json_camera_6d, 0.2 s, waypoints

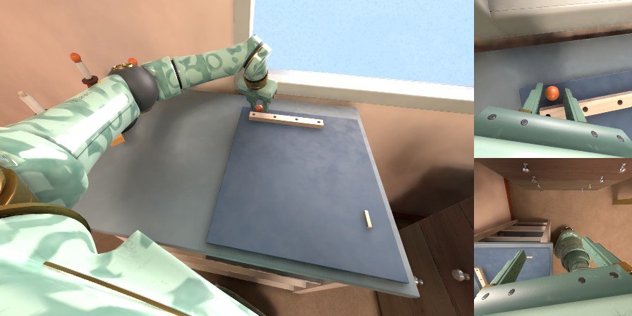R 456 117 132, 0 61 79, 5 79 -61, 110. L 80 -181 657, 19 35 92, 85 41 -33, 40. Base. Head 30 52. Camera 433, 0 -62 -79
{"right": {"position": [0.456, 0.117, 0.132], "rotation": [0.999, -0.035, 0.032, 0.048, 0.788, -0.614], "gripper": 0.110}, "left": {"position": [0.080, -0.181, 0.657], "rotation": [0.495, -0.840, 0.222, 0.848, 0.412, -0.332], "gripper": 0.040}, "base": [0.000, 0.000, 0.000], "head": [0.524, 0.906]}

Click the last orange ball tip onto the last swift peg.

{"right": {"position": [0.456, 0.117, 0.132], "rotation": [0.999, -0.035, 0.032, 0.048, 0.788, -0.614], "gripper": 0.110}, "left": {"position": [0.080, -0.181, 0.657], "rotation": [0.495, -0.840, 0.222, 0.848, 0.412, -0.332], "gripper": 0.013}, "base": [0.000, 0.000, 0.000], "head": [0.524, 0.907]}
